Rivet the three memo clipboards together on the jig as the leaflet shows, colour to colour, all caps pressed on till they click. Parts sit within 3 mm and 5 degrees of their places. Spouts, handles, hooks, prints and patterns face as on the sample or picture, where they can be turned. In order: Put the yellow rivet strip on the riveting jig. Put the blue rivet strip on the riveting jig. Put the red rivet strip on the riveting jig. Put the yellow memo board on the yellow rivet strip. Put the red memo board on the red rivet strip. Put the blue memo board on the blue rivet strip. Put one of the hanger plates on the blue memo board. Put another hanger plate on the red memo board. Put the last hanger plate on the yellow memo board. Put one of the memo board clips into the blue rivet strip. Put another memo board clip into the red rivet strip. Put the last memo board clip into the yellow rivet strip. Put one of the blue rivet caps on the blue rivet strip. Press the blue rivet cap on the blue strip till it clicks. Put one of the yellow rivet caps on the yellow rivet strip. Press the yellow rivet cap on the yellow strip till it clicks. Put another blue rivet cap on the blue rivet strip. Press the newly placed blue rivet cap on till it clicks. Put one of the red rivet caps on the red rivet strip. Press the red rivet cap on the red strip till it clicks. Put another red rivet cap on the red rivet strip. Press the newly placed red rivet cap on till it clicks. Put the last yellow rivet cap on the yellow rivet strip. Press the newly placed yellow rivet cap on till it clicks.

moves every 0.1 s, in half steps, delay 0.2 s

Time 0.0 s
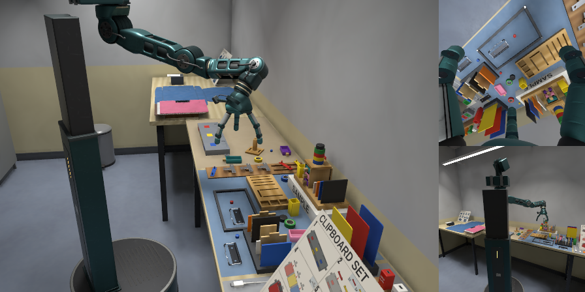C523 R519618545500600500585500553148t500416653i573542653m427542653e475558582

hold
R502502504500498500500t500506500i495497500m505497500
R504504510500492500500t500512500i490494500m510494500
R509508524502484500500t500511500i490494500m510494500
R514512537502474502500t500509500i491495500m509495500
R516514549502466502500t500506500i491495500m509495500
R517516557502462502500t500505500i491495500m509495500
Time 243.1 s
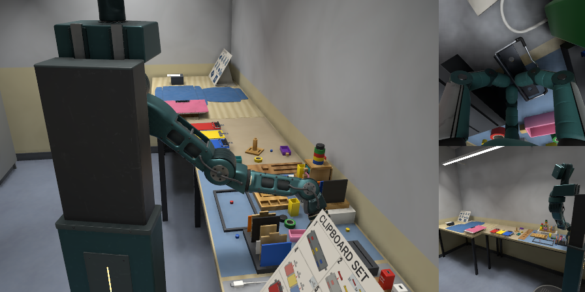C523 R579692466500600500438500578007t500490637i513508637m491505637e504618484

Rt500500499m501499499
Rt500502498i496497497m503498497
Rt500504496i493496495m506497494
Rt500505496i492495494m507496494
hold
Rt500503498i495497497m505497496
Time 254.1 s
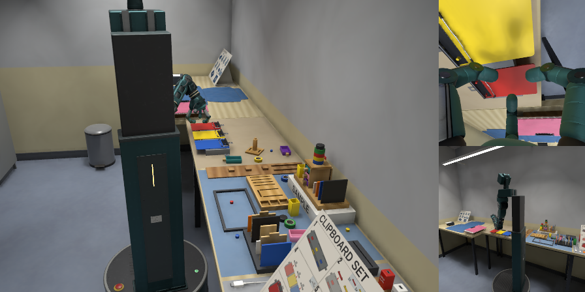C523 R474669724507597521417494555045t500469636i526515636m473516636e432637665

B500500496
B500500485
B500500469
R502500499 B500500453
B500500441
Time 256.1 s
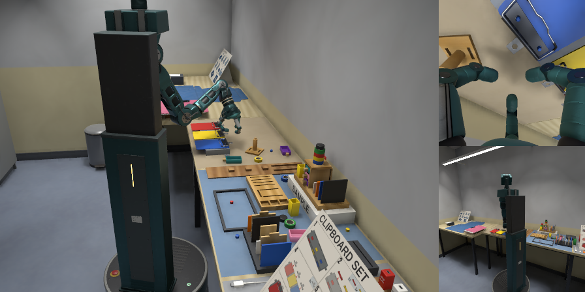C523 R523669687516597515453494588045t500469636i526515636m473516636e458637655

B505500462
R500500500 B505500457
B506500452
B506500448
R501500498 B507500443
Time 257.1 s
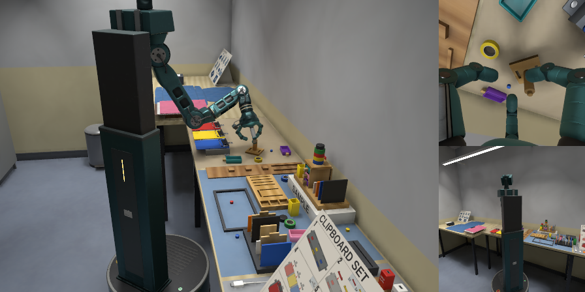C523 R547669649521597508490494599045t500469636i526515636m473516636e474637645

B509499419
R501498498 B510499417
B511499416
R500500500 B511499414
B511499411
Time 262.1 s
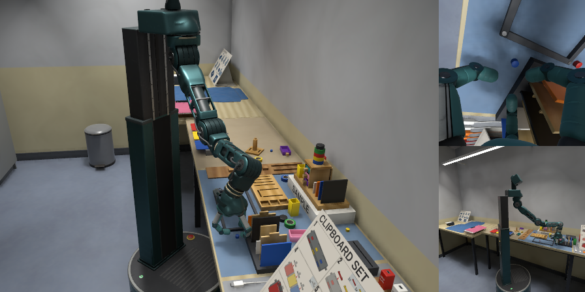C523 R519683493519598501598481506045t500469636i526515636m473516636e496617552

hold
R499502502t500501500i498499500m502499500
R499504504t500506500i493496500m507496500
R499506508t500512500i490494500m510494500
R501508509t500501500i499500500m501500500
R500510511t500502499i497498498m503498498
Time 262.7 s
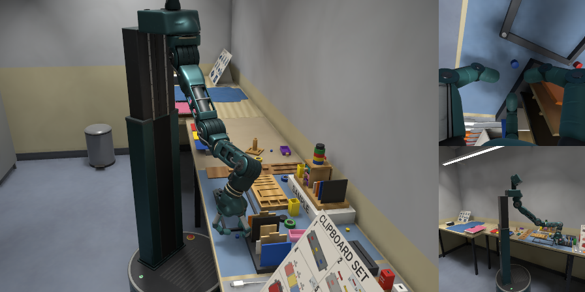C523 R519684493519598501598481506032t500475636i521512636m479512636e496618553

R500508511t500501500i497498500m504498500
R500510511503498499500m504498500
R501510509t500504501m503498501
R500514506t500499500i499500500m501500500
R500520506t500502499i497498498m503498498
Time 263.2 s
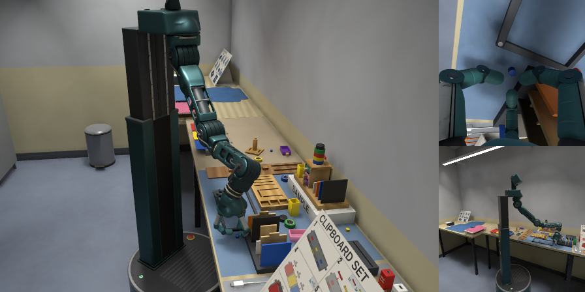C523 R519687496519598502598481507024t500479636i517510636m483510636e495620554

R500520504t500502500i499500500m501499500
R501518503t500501500i499499500m501499500
R500510500t500502499i496498499m504498499
Rt500501501i500500501m500500501
Rt500501501
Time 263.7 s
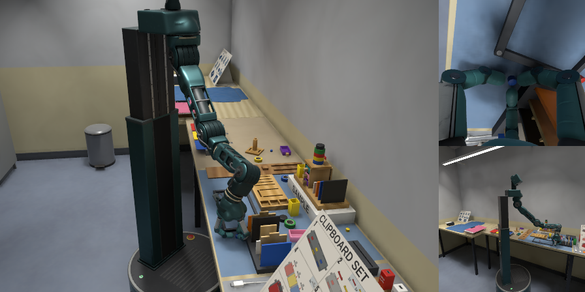C523 R519691497519598502598481507017t500481636i514508635m486508635e495620555

hold
Rt500503500i498499500m502499500
Rt500505500i496497500m504497500
Rt500505500
Rt500505500i496498500m504497500
Rt500500499i498499499m501499499
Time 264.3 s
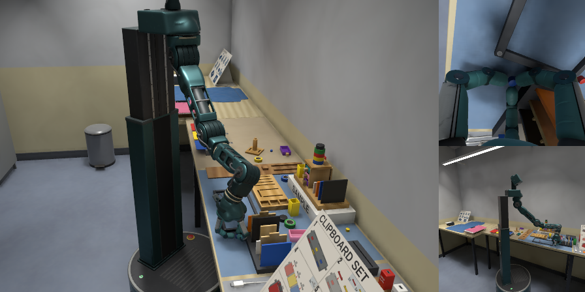C523 R519691497519598502598481507011t500486637i512507637m488507637e495620555

Rt500501498i496498497m504498497
Rt500501498
Rt500503498i496498497m504498497
Ri495497497m505497497
Rt500504499
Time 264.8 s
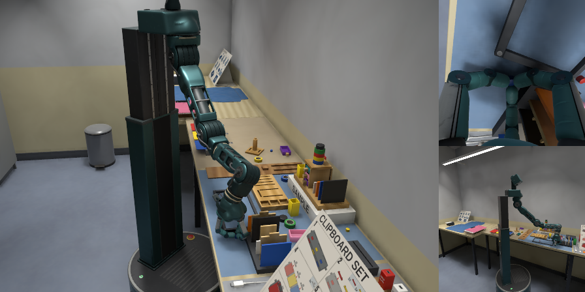C523 R519691497519598502598481507008t500487635i510506636m489506636e495620555

Rt500504498i494496496m506496496
R500500500m507496495
R500496500t500505497i492496494m508495494
R500490500498502499500i492495494
R501480503496504499500i491495493m509495493
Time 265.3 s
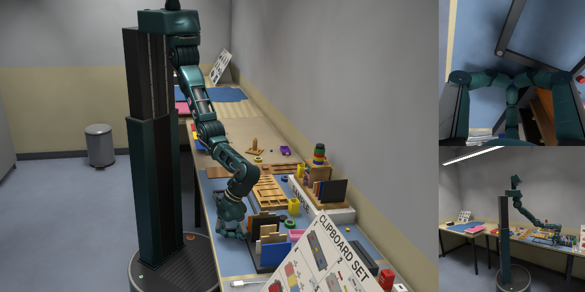C523 R519690497519598502598481507008t500488636i510506636m489506636e495620555

R502474507494506493500t500506496
R501476515490512488500
R498482523487518483500
R498486535485520477500
R498486546482522474500
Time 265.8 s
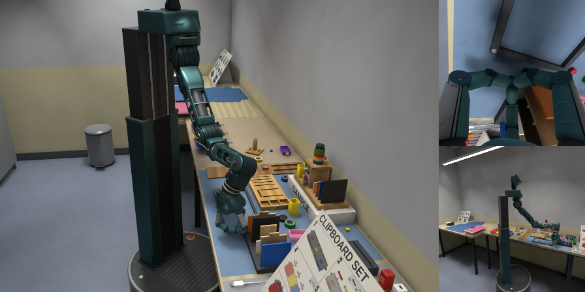C523 R519685499527596493596473500008t500488636i510506636m489506636e491628562

R502488558482524474500
R507488569484526475500
R513488581486526474500
R517490592488526474500
R521492599493528474500
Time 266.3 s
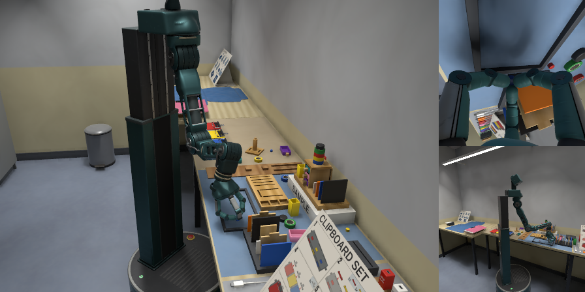C523 R521682515543585471586451485008t500488636i510506636m489506636e481642585

R524496603496530475500
R524498607500532477500
R526500608504532478500
R524500609508534479500
R524498607509534482500
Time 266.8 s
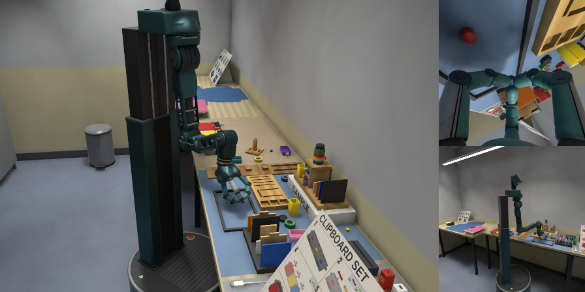C523 R527680541550574455567434466008t500488636i510506636m489506636e469647608

R522496608513534483500
R523496606514532484500
R522494608517532487500
R522492608519532488500
R521492610521532491500
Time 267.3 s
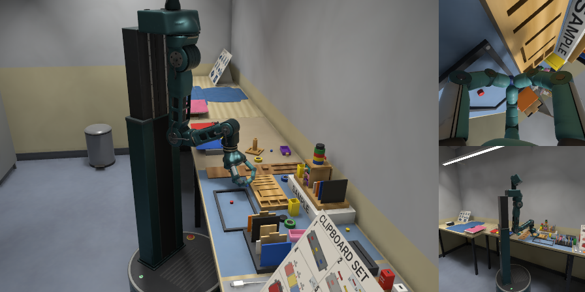C523 R533679573544573448541432439008t500488636i510506636m489506636e457646614

R522492613522532493500
R522492613523530496500
R522492613524528498500
R520494612525528503500
R518494613524530505500
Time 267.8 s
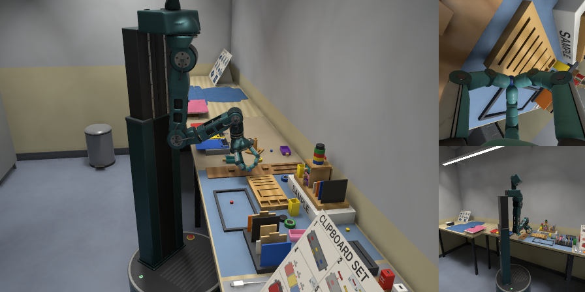C523 R537677599534580451521443421008t500488636i510506636m489506636e460646609

R515492614525530507500
R515490614524530509500
R513486614524528511500
R513482614524528511500
R510476610524528511500
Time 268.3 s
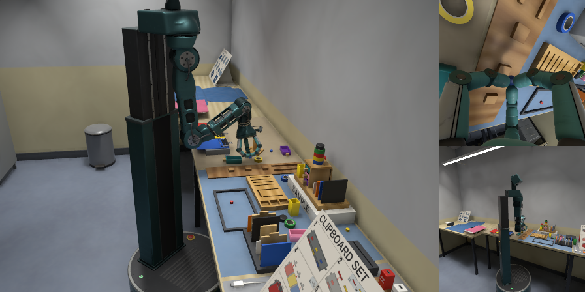C523 R540675631515592463499463407008t500488636i510506636m489506636e475646613

R509470608523528513500i492496494m510494492
R506466598521526512500
R505466585517522511500
R503474561514516509500
R501482539511510506500
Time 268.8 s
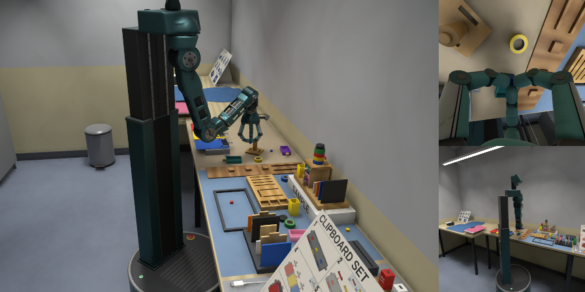C523 R541668655499597477482477404008t500488636i510506636m489506636e490642623

R500492517
hold
R500500500
hold
hold
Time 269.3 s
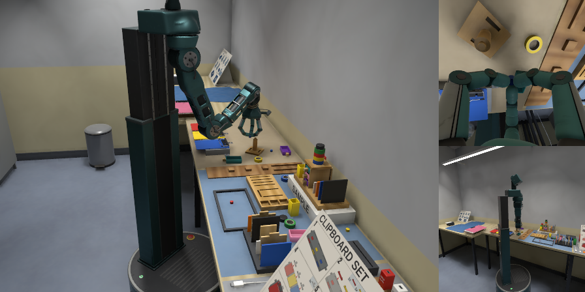C523 R541666661496598481478481404008t500488636i510506636m489506636e492641625

B492500502
B477500507
B460500512
B449499515
B443499517
